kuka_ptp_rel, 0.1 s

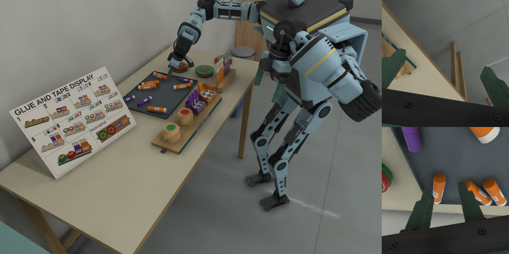R joints 113 42 -109 95 63 -83 92, 573 -321 80, 28 -40 -87, 59 79 -17, 36. L joints 102 67 -47 123 97 -115 55, 394 341 306, 20 1 -98, 0 100 1, 110. Torso joints 457. Base. Camera 893 1046 833, -23 -74 -64, -95 32 -3

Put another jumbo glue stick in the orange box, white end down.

R: PTP_REL {A1 0.22, A2 0.50, A3 -0.31, A4 -0.86, A5 0.55, A6 0.95, A7 2.77}
L: PTP_REL {A1 0.15, A2 -0.06, A3 0.06, A4 0.00, A5 0.08, A6 -0.12, A7 0.08}
